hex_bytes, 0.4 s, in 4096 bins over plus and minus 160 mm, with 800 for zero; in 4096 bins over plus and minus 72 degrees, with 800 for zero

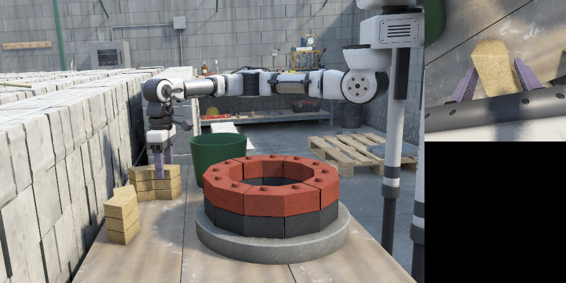R -151 309 1053, 0 100 0, -22 0 -97, 64. Base. Camera 389, -1 22 98, 100 5 0

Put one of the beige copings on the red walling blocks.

7FD7FD800800800800AA0800800800
